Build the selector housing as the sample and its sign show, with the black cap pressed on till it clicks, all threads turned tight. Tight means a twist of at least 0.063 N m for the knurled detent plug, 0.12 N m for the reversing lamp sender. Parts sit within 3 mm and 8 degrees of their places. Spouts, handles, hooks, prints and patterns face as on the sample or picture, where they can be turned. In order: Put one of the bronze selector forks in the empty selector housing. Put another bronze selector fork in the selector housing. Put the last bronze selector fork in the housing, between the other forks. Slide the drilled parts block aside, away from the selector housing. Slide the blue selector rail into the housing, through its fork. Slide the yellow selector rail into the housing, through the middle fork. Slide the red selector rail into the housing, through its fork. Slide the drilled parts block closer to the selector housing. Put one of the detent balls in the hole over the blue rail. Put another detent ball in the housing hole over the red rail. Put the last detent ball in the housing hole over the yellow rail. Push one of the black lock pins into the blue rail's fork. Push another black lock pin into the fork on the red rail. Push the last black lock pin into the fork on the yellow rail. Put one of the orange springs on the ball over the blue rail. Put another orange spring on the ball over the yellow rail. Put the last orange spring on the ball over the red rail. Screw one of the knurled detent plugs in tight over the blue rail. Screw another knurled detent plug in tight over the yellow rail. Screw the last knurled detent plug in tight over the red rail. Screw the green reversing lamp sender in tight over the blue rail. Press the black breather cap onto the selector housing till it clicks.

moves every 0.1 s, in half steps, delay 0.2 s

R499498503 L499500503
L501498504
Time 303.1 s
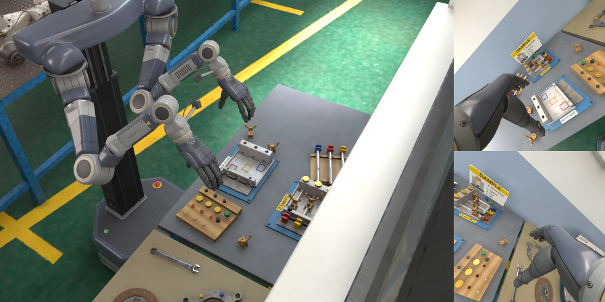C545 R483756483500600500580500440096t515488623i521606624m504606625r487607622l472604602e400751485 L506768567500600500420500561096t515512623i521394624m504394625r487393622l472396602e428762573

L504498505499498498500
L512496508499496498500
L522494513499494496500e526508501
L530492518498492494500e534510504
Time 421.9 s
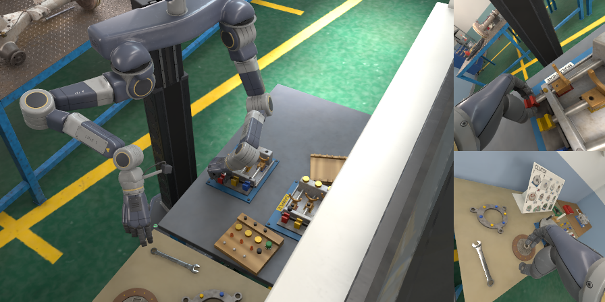C545 R440781447500600500517500401044t516517624i524576625m506576626r490541566l479539560e366710506 L494828541498600501585502448016t515471624i524440626m506440626r489457556l478458551e532785596

L507498512
L507498512
L505498513
L504498509
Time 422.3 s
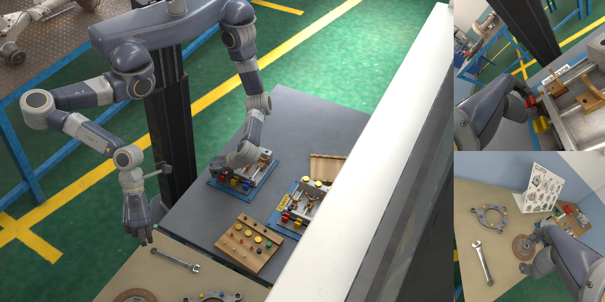C545 R440781448500600500517500401044t516517624i524576625m506576626r490541566l479539560e366710506 L495828543498600501585502448016t515471624i524440626m506440626r489457556l478458551e531786599

hold
hold
Lt502488497i499507498m500505498
L501496504t500497500i500502500m500501500
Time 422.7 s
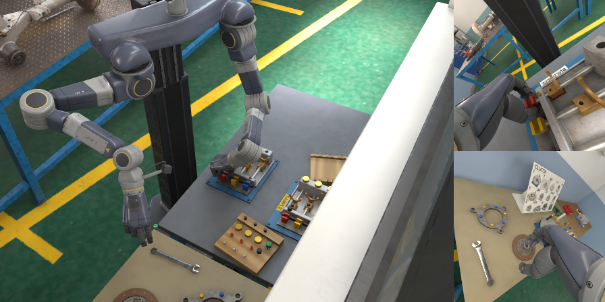C545 R440781447500600500517500401044t516517624i524576625m506576626r490541566l479539560e366710506 L496828544498600501585502448016t515471624i523440626m506440626r489457556l478458551e530786600

Lt500501500i500499500m500499500
L501496504t500502500i500497500m500497500
L501486504t500503499i500496499m500496499
L501474504t500504500i500493500m500493500r500500501l500500501
L501460504t500505500i500490500m500492500r500500503l500502504
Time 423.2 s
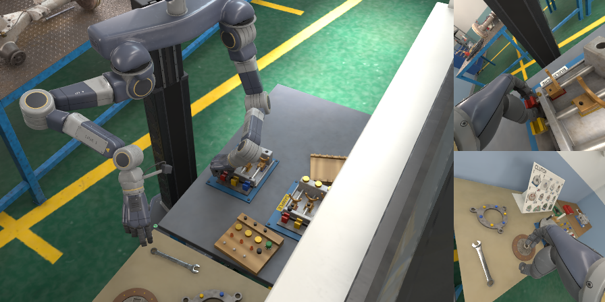C545 R440781447500600500517500401044t516517624i524576625m506576626r490541566l479539560e366710506 L496827544498600501585502448020t514473625i523439626m506438626r489457556l478458551e531786600

L501448502t501502500i500494500m500495500r501503505l501503504e516492485
L500428500r500502506l501501503e536482476
L501412502r500501503l501500502e556472468
L504412505501496502500r500500502l500500502e561468469
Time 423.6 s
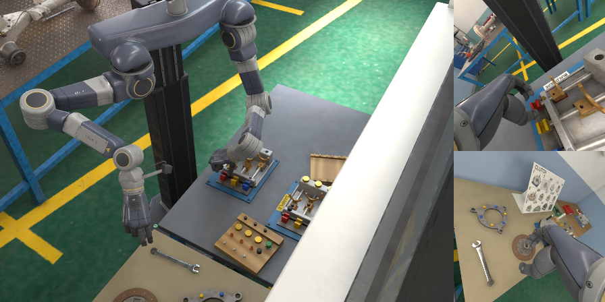C545 R440781448500600500517500401044t516517624i524576625m506576626r490541566l479539560e366710506 L496819544498600501585502448033t515477625i523430626m506430626r490459559l478460554e532785599

L513420506501492502500r500500502e556470479
L535434513500476500500r500500502l500500502e550478509
L558448519500458500500r500500502e547486544
L578462524501442502500r500500502l501500502e542490576
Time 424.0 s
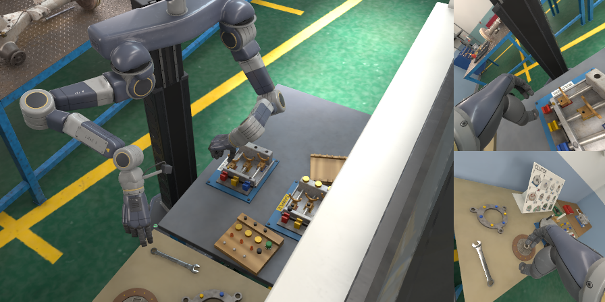C545 R440781447500600500517500401044t516517624i524576625m506576626r490541566l479539560e366710506 L498799545498600501588502452032t515477624i523430625m506430625r490460563l478461556e547778594

L589472531500434500500r500500502e537488597
L592480534502430499500e530484608
L593484536502430499500l500500501e521480612
L591488536500430500500e511474615
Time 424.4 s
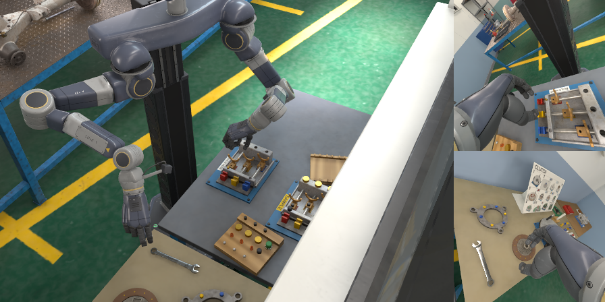C545 R440781448500600500517500401044t516517624i524576625m506576626r490541566l479539560e366710506 L513792549498600500599502488032t515477624i523430625m506430625r490460565l479461558e553776608

L589490539500430500500e501470615
L586490542502430499500e474484600
L585490545501430497500e449500579
L583490544499430498500e438510562
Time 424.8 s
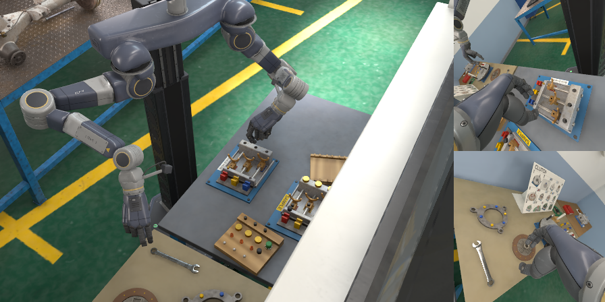C545 R440781448500600500517500401044t516517624i524576625m506576626r490541566l479539560e366710506 L535789558498600499588502547032t515477624i523430625m506430625r490460566l478461559e553771638

L583488545500430500500
L582488548502430499500
L579490551502430499500
L577490552501430497500e439526497
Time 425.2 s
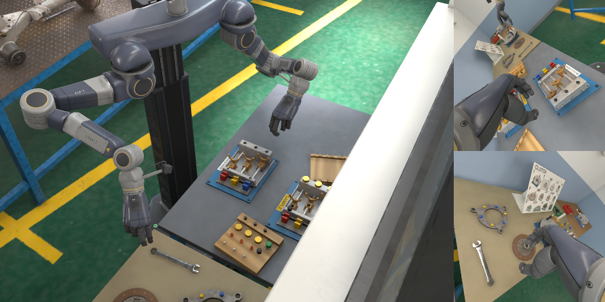C545 R440781448500600500517500401044t516517624i524576625m506576626r490541566l479539560e366710506 L551786566499600498558502582032t515477624i523430625m506430625r490460566l478461559e543772648

L578488554501430497500e437548453
L572490556500430500500e449548434
L571492559500430500500e467534440
L572490560502430499500e484524446
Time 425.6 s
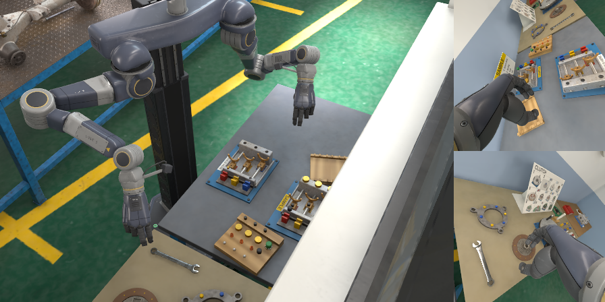C545 R440781448500600500517500401044t516517624i524576625m506576626r490541566l479539560e366710506 L569784577500600498508502600032t515477624i523430625m506430625r490460566l478461559e530778646

L569490564503432501500e497518452
L568490566502432499500e504512460
L568490566502430499500e511508466
L566490567502430499500e516502479
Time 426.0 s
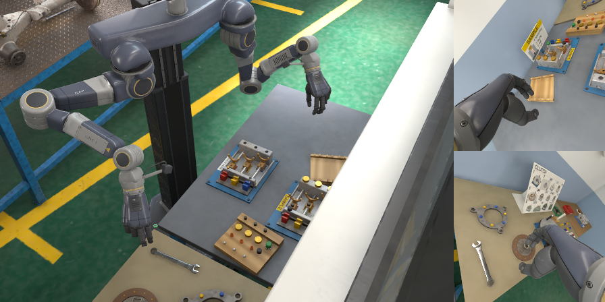C545 R440781448500600500517500401044t516517624i524576625m506576626r490541566l479539560e366710506 L586782592500600498450501587032t515477624i523430625m506430625r490460566l478461559e525785633

L564490568502430499500
L564490572502430499500
L562490573502430499500
L561490575502430499500
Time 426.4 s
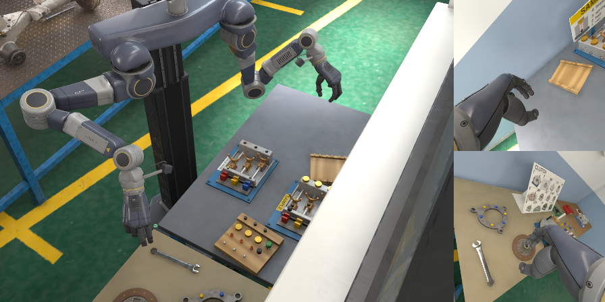C545 R440781448500600500517500401044t516517624i524576625m506576626r490541566l479539560e366710506 L600780607500600499413501549032t515477624i523430625m506430625r490460566l478461559e529785631

L561494575502432499500
L555500571500436500500
L547504563500442500500e526486514
L532510546502460499500
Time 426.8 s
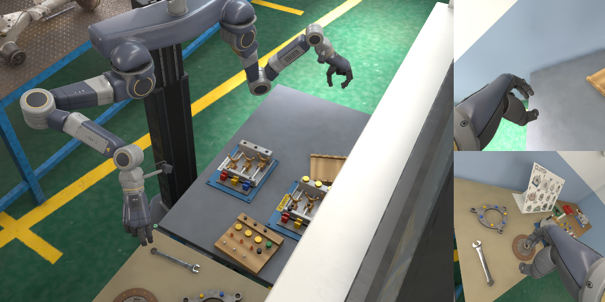C545 R440781448500600500517500401044t516517624i524576625m506576626r490541566l479539560e366710506 L612778622500600500400500505032t515477624i523430625m506430625r490460566l478461559e534783633

L515512524502480499500
L505510509502492499500
L501504504
L501502502500500500500
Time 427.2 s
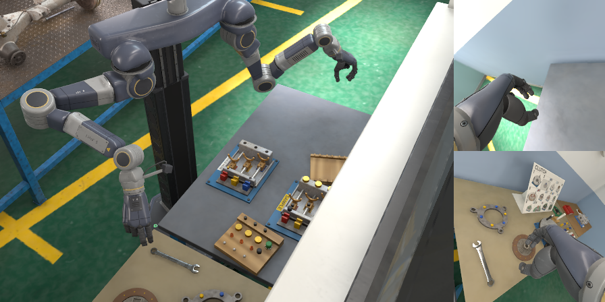C545 R440781448500600500517500401044t516517624i524576625m506576626r490541566l479539560e366710506 L619780632500600500403500474032t515477624i523430625m506430625r490460566l478461559e537781635

hold
L498498501
L498498501
hold
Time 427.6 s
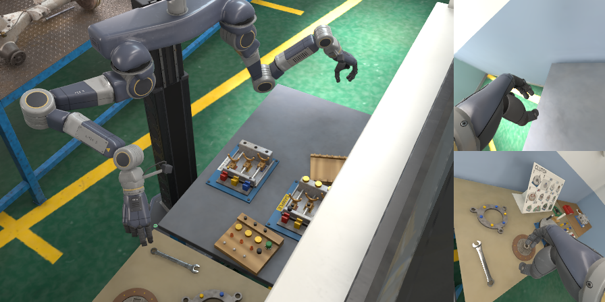C545 R440781448500600500517500401044t516517624i524576625m506576626r490541566l479539560e366710506 L620781632500600500404500473032t515477624i523430625m506430625r490460566l478461559e537781634

hold
hold
L498500501
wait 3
R507492506500494500500t500503500i500499500m500498499
R517488511499484498500t500508499i500497500m500496499r500500498l500500498
R538492522499466498500t500502500i500499500m500498500r500499500l501500500
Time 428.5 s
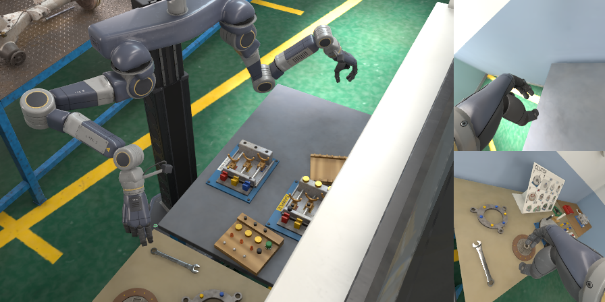C545 R440781448500600500517500401044t516517624i524576625m506576626r490541566l479539560e366710506 L620781632500600500404500473032t515477624i523430625m506430625r490460566l478461559e537781634

R558502534500452500500t499498500m500501500r500500501e511488485
R573512541500440500500i500501500l500500501e520488473
R581518544500434500500m500501500
R582522546500432500500
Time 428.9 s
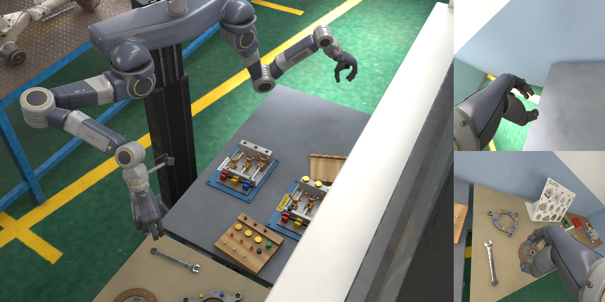C545 R450780453500600500545500411040t515520624i524574625m506574625r490540566l479539559e368707503 L620781632500600500404500473032t515477624i523430625m506430625r490460566l478461559e537781634

R582524546499430498500
R582524546499430498500
R582524546500432500500
R582524546500432500500
